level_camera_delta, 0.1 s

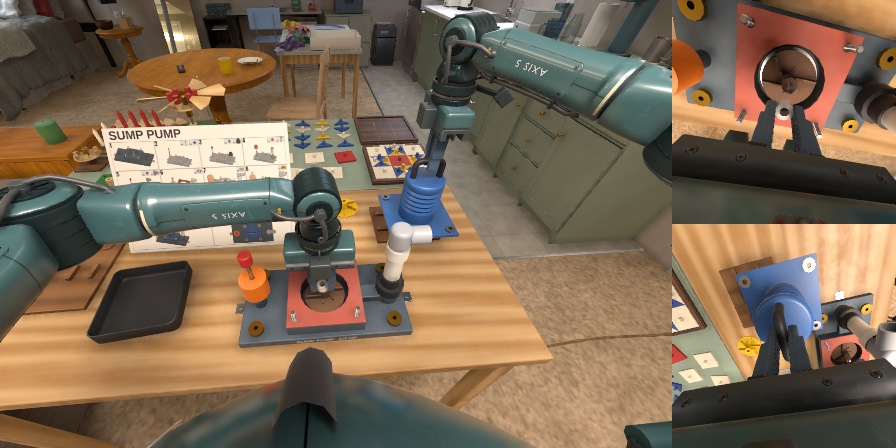R 191 296 480, -2 100 0, 8 0 -100, 12. L -26 439 289, 0 100 0, 100 0 6, 21. Base. Camera 546, 0 70 71, 100 0 0

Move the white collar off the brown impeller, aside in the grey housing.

R500494499500500500488 L497517465500499500490 B500500500
